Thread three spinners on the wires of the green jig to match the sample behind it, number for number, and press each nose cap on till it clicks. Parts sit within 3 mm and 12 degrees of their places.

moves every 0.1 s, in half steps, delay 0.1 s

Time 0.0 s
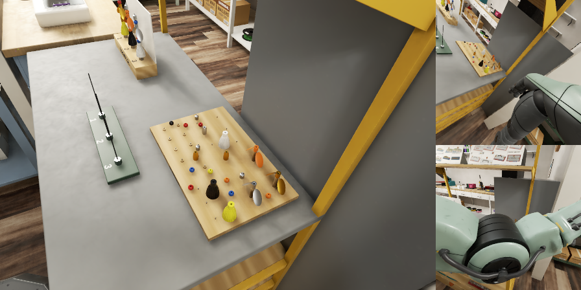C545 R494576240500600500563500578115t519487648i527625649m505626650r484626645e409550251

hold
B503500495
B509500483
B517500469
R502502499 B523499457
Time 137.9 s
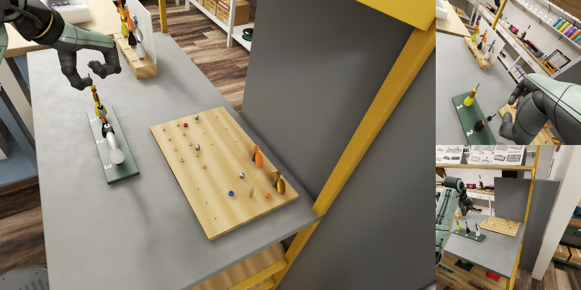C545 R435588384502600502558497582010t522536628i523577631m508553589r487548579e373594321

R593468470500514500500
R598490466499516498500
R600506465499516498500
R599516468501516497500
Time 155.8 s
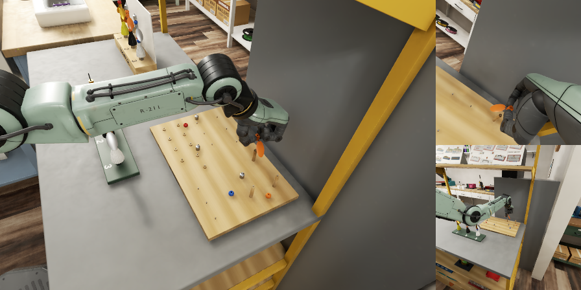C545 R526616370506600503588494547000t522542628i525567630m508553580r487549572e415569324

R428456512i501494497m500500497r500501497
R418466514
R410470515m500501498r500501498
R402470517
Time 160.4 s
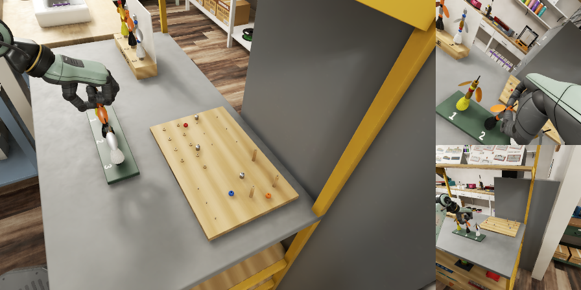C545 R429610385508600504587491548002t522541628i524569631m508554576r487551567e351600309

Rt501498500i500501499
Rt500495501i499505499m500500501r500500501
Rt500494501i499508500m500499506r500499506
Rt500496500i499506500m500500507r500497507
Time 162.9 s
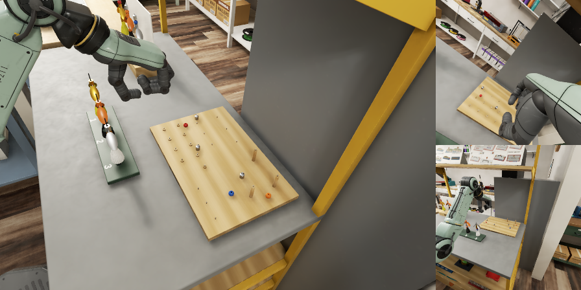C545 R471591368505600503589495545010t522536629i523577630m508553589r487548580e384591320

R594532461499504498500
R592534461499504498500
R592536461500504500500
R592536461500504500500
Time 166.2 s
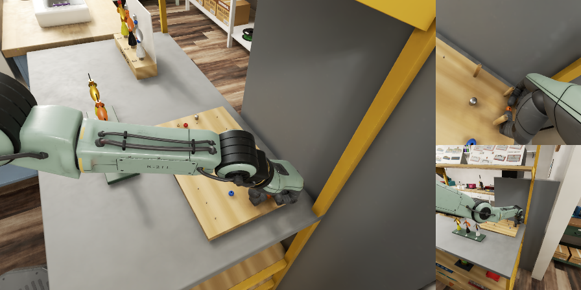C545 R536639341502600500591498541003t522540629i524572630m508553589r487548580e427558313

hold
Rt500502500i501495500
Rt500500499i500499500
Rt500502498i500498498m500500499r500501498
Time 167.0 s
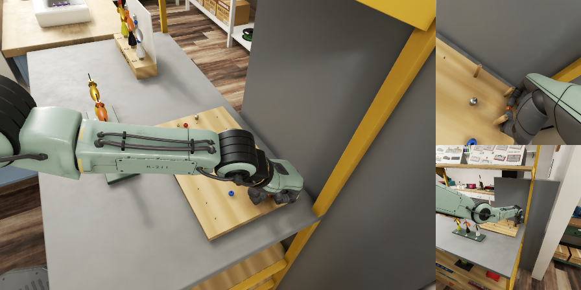C545 R535636341502600500591498541000t523542628i525568629m508553585r487548575e426560312

R500436500m500500496r500500497
R500416500i501494498m500500496r500501497
R498404501501498502500m500500496r500501497
R483408506
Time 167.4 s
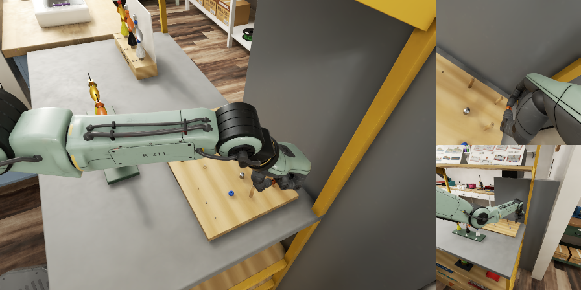C545 R535620341503600501591497542000t523542628i525568630m508553580r487549571e423563312

R467418514501498502500t501506498m500500497r500501497
R445438524501496502500
R428458531501494502500m500501498r500501498
R418472537501494502500m500501498r500502499
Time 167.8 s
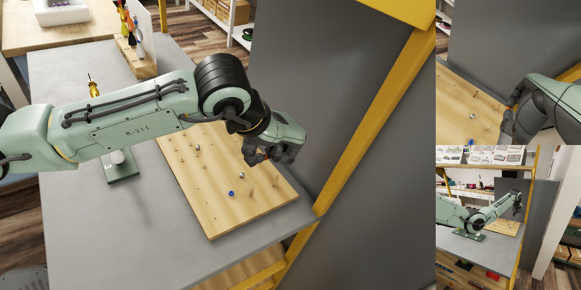C545 R522605347503600501590497544000t523542628i525568630m508553577r487550568e415571313

R410476540499492503500
R406478539499492503500
R404480542501492502500
R404484542501492502500
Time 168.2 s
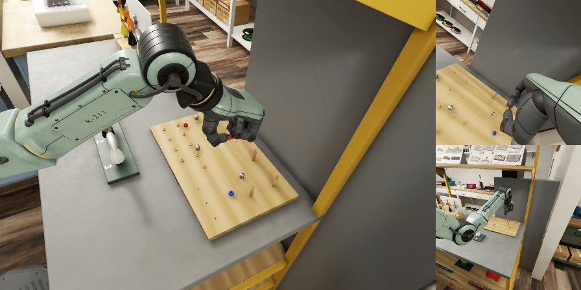C545 R501600355503600501587496549000t523542628i525568630m508554575r487552568e402581316

R403486543499494503500
R403486543499492504500
R403486543499492504500
R403486543499492503500
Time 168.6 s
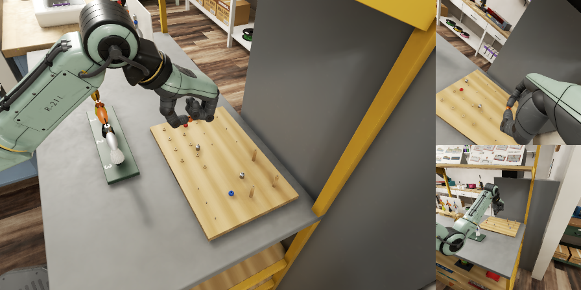C545 R482597363503600501585497553000t523542628i525568630m508554575r487552568e390588318

R402488541501492502500
R404488540501492502500
R403490543499494503500
R403492544499492503500
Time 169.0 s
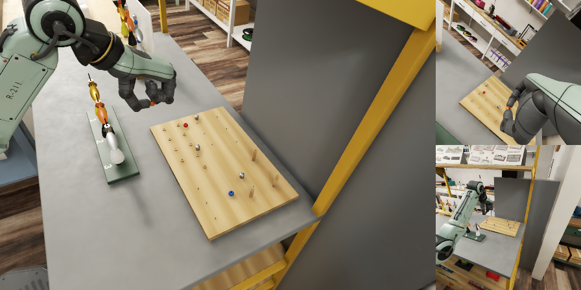C545 R461594372503600501582497557000t523542628i525568630m508554575r487552568e378593319

R403494543501492502500
R404496542501492504500
R408500541499492504500
R417508535499494503500
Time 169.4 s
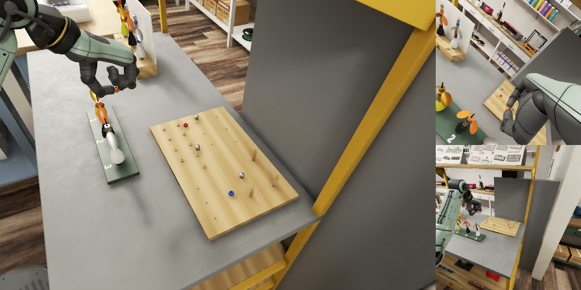C545 R437594382502600501578498562000t523542628i525568630m508554575r487552568e368596319

R434514529501496502500
R456518520501496502500
R478522510
R493516505
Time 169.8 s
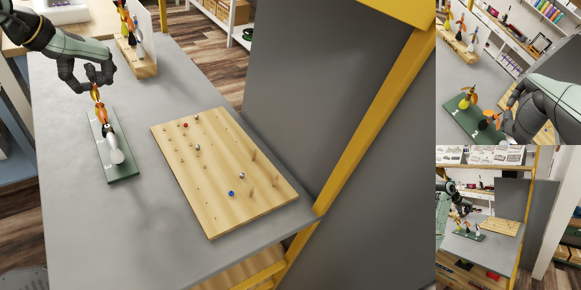C545 R429597385502600501577498563000t523542628i525568630m508554575r487552568e361598317

R498508501
hold
hold
hold
hold
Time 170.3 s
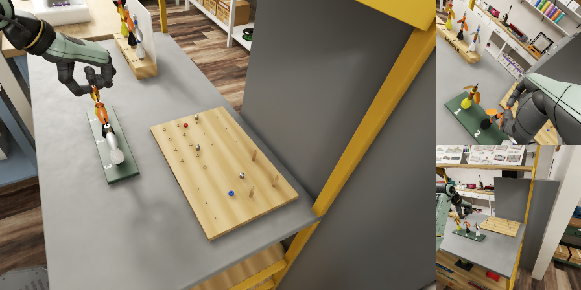C545 R429598385501600501577498564000t523542628i525568630m508554575r487552568e361598317

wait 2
R500504500
R500508500
R500510500
R500512500
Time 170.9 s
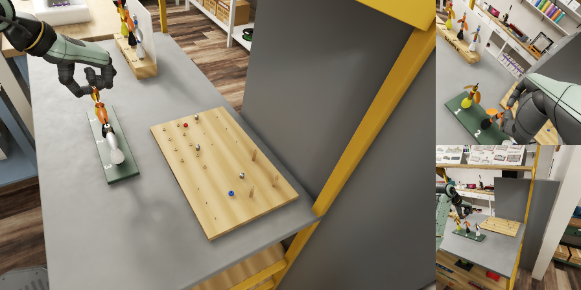C545 R429600385501600501577498564000t523542628i525568630m508554575r487552568e360598316

R500514500
R500516500t500504499i501495498
R500520500t500501499i500498499
R500524500t500500499i500501500
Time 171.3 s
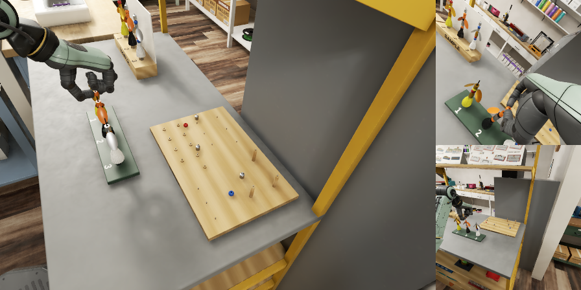C545 R429603385501600501577498564000t523542629i525568630m508554575r487552568e358598314

R500516500t500499500
R500506500i500501500
R500502500t500499500i500501500
Rt500497500i499503500
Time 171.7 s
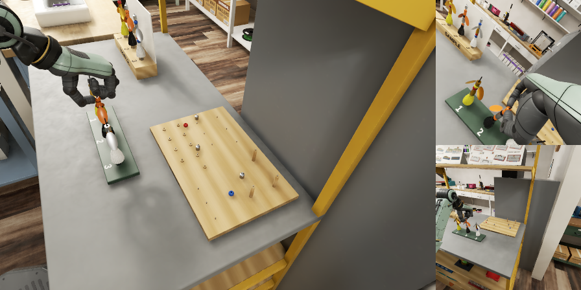C545 R429606385501600501577498564002t522540629i525570631m508554575r487552568e357599313

Rt500493501i499508499m500499504r500499503
Rt500495500i499507500m500499507r500499506
Rt500498500i500504500m500500507r500499506
R500498500m500500507r500499506
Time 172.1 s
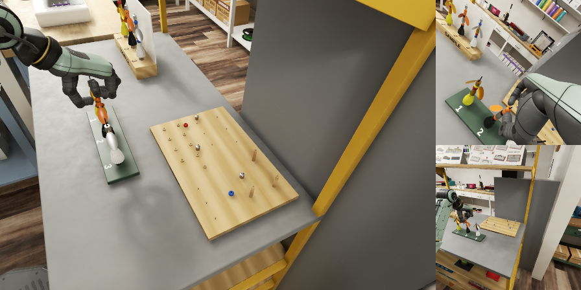C545 R429606385501600501577498564011t522535629i524577630m508553582r487551573e357599313

R500486500t500501500m500500507r500498505
R500472500r500498505
R505450502m500500503
R517436507500502500500
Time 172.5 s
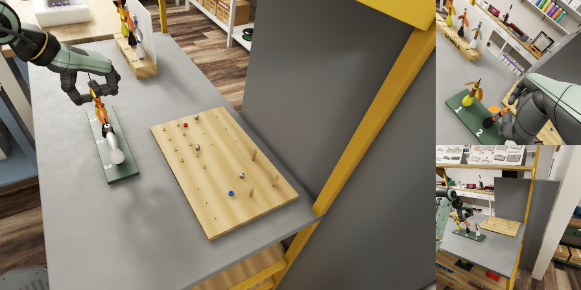C545 R429600385502600501577498564010t522536629i524577630m508553589r487548579e360598316

R547446520500506500500
R575470533500510500500m500500501
R588502539500514500500
R590528539501514497500
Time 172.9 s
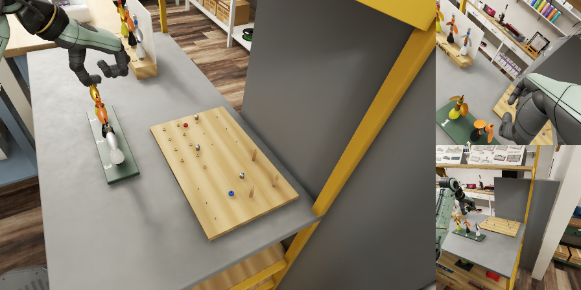C545 R444593392501600501582498558010t522536629i524577630m508553590r487548580e373593326

R589544537501512497500
R587550535501512497500
R582556535502512495500
R582560535502512495500
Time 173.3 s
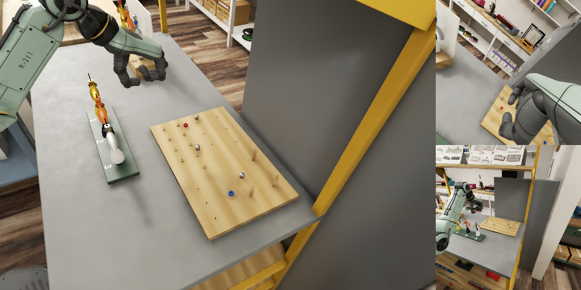C545 R463603400502600501586497550010t522536629i524577630m508553590r487548580e380589331

R581560533503514497500
R580560534503512497500
R573564532501510496500
R565564528501510496500
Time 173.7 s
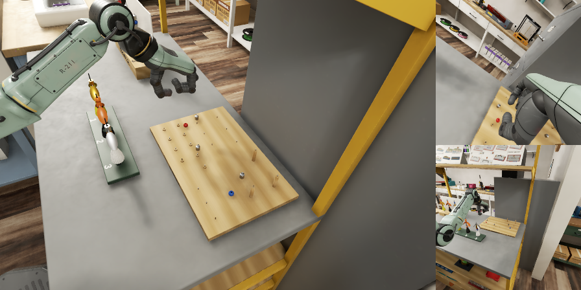C545 R478615406502600501590497543010t522536629i524577630m508553590r487548580e389583337

R550560521502508495500
R532556512502506495500
R515544505
R503528503
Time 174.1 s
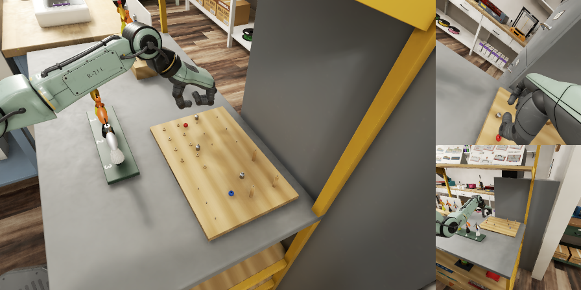C545 R488628411504600501592496538010t522536629i524577630m508553590r487548580e393579340

R500514500
hold
hold
hold
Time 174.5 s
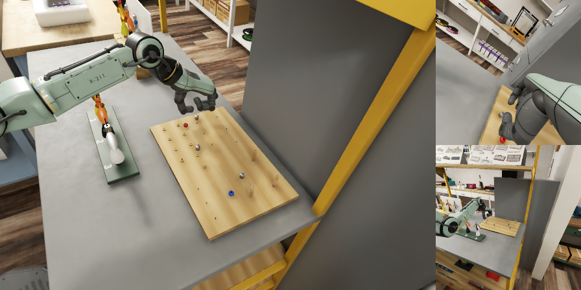C545 R488630411505600502592495538010t522536629i524577630m508553590r487548580e393580340

hold
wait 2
R500510500
R500520500
R499526498
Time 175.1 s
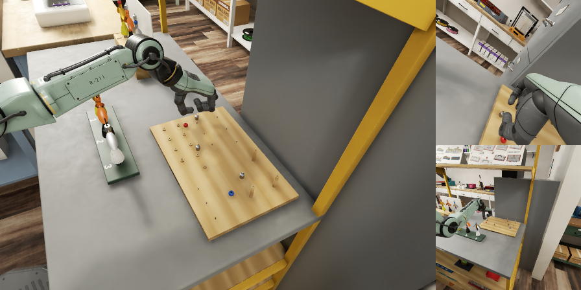C545 R488633411505600502592495538010t522536629i524577630m508553590r487548580e392580340

R499530498
R500526500
R498518501t500501500i500498500
R498510501t500505500i500495500
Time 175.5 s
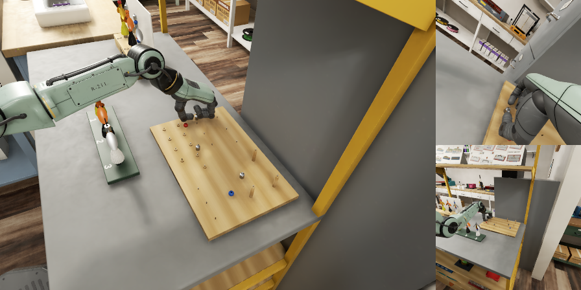C545 R488638411505600502592495538009t522536629i524576630m508553590r487548580e392580340

hold
R500502500i500495500
Ri501495500
Rt500501500i501495500
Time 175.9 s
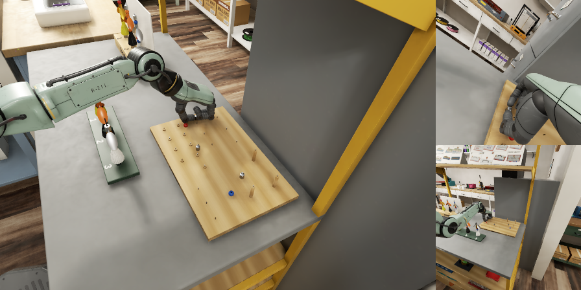C545 R488638411505600502592495538002t522541629i524570631m508553590r487548580e392580340

Rt500502500i500498500
Rt500500499i500499499m500500499
Rt500503498i500497498m500500497r500500497
R500498500t501506496i501494496m500499496r500500496
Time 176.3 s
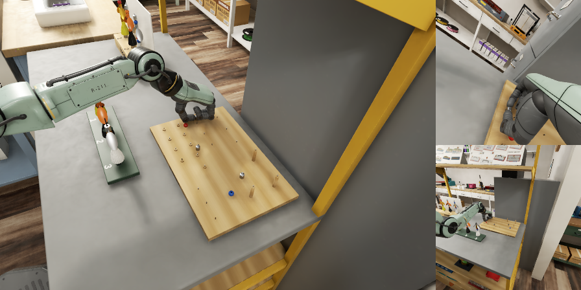C545 R488638411505600502592495538001t522541628i524569630m508553589r487548579e392580340

R500490500m500500496
R500478500t501507497i501493497m500500496r500500497
R497460499t501506498m500500496r500500497
R492440496i501494498m500500496r500500497
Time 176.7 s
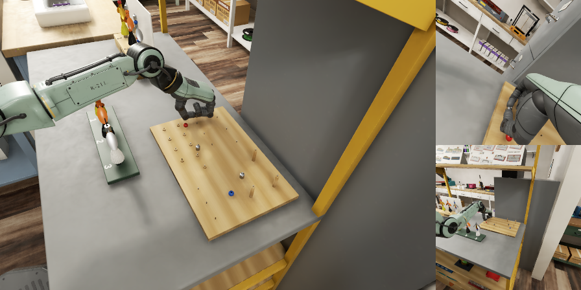C545 R488632410505600502592494538000t522542628i525567630m508552583r487549574e392580339

R475426490501496502500m500500496r500501497
R457418481499492503500m500500496r500501497
R440424474498492501500
R426434469498490501500m500501497r500501497
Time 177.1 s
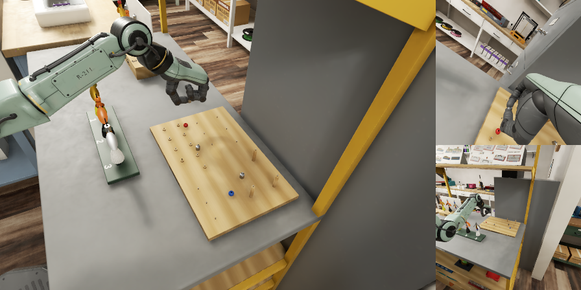C545 R477615406506600502590494543000t522542628i525567630m508553578r487550570e387585336

R419442467499488503500
R416446466499486503500
R413452465499486503500i501494497m500501499r500502498
R413456463499488503500
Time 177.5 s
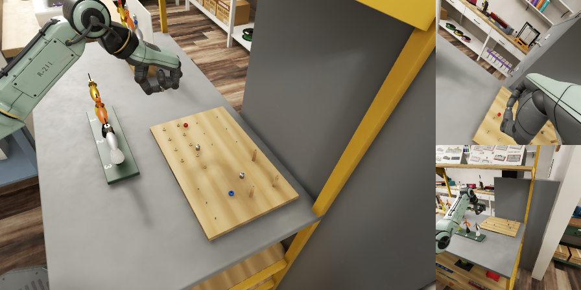C545 R459603398506600503586494551000t522542628i525567630m508554576r487551568e377591329

R410458461499488503500
R410462461497486503500
R411468463497486503500
R414476466499486503500
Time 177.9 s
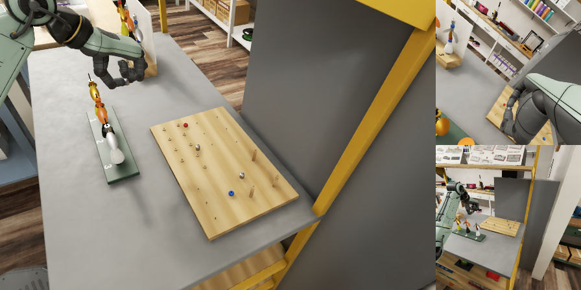C545 R439595390505600504580493559000t522542628i525567630m508554576r487552567e368595323

R428492470499488503500
R445508477499492503500
R468518486
R488520496499498503500
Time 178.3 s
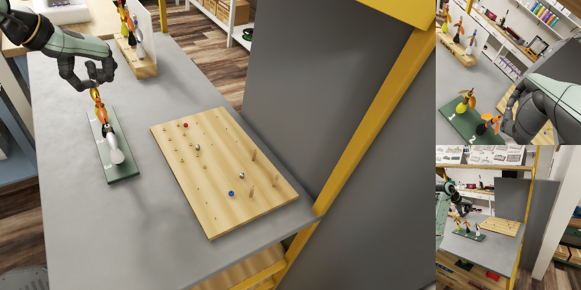C545 R429596385505600504577494563000t522542628i525567630m508554576r487552567e360598316

R497514499
hold
R500500500
hold
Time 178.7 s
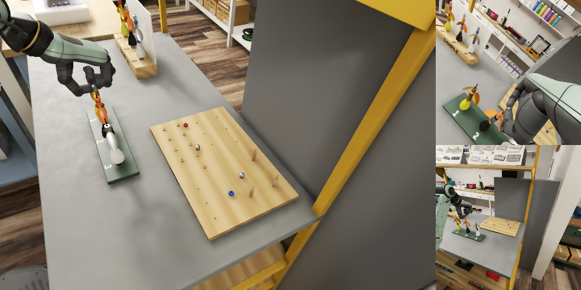C545 R429598385504600503577495564000t522542628i525567630m508554576r487552567e359598315

hold
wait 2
R498504501501500496500t501508497i502492496
R498508501502500493500t501509497i502491495
R497510499502500495500i502490495
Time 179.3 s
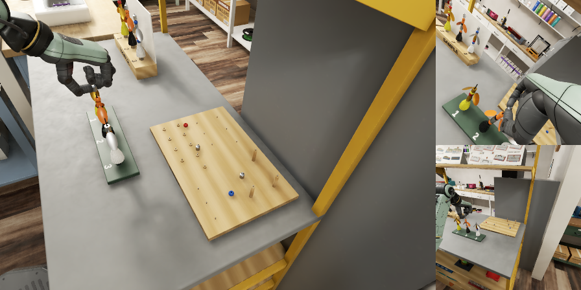C545 R429599386507600504577493563000t522542628i525567630m508554576r487552567e358599314

R500510500t501510496
R500512500
R500512500
R500508500
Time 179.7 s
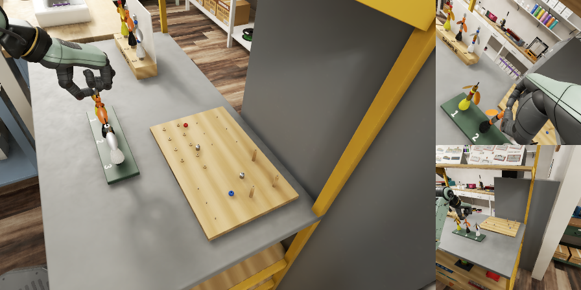C545 R429601386508600504577491563000t522542628i525567630m508554576r487552567e356599312

R500506500
hold
hold
R500506500
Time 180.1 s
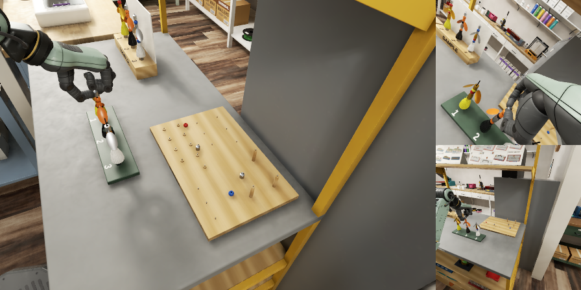C545 R429602386508600505577491563000t522542628i525567630m508554576r487552567e355599312

R500512500
R500514500
R500516500
hold
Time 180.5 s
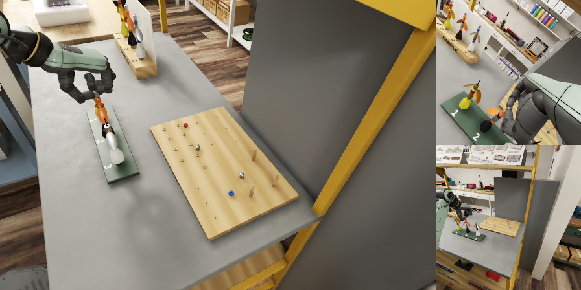C545 R429603385508600505577491563000t522542628i525567630m508554576r487552567e355599311

Rt502509497
R501514502
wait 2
R500506500t502508498i501492496
R500498500t502507499
R500496500i500493497
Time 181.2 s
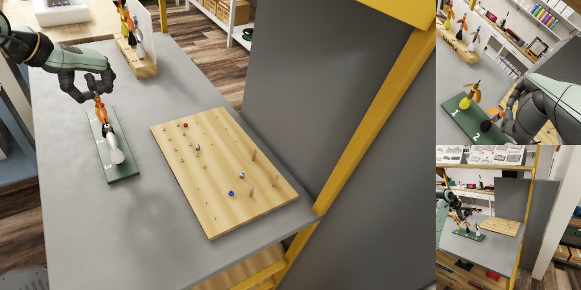C545 R429602385508600505577491563000t522542628i525567630m508554576r487552567e355599312

R500496500t502506498
R500496500i501494497
hold
hold
R500500500
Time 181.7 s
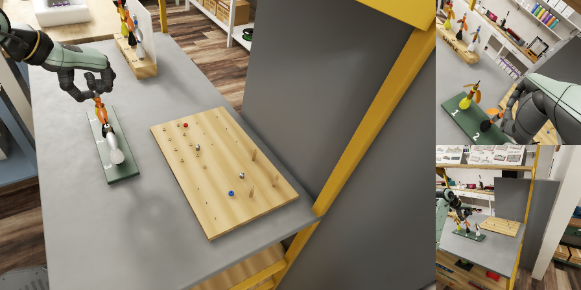C545 R429602385508600504577491563000t523542629i525567631m508554576r487552567e356599312

R500502500t501504498i501495497
Rt500501499i500498499
Rt500499500i500501500
R500500500
Rt500499500i500501500
Ri500501500
Rt500497500i499503500
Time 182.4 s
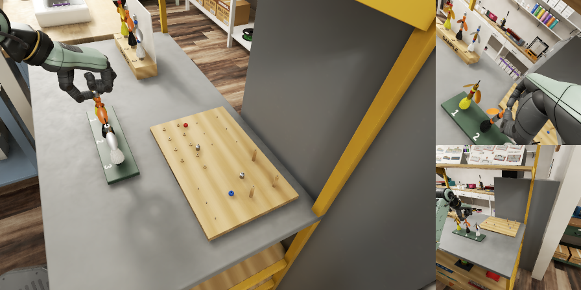C545 R429602385508600504577491563003t522540629i524569631m508554576r487552567e355599312

Rt501493500i499509499m500499504r500498504
Rt500494500i499507500m500498508r500498506
Rt500498500m500498509r500499506
Rt499502500m500499508r500499507
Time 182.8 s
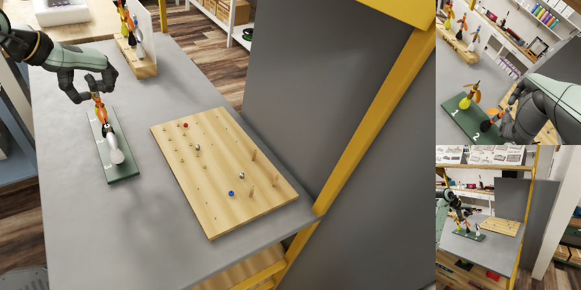C545 R429602385508600504577491563011t523534629i523577631m508552584r487550573e355599312

Rm500500505r500499506
Rm500500504r500498505
hold
hold
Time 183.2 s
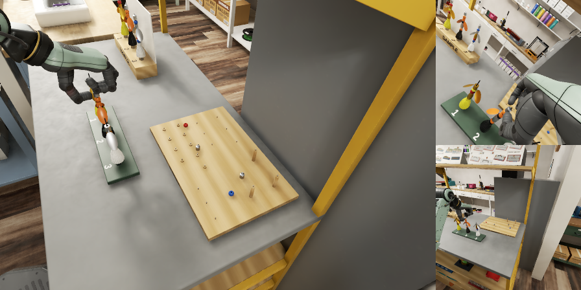C545 R429602385508600504577491563009t522536629i523577631m508552589r487548579e355599312

R500486500r500500501
R501472502
R510454505500498500500
R524446508
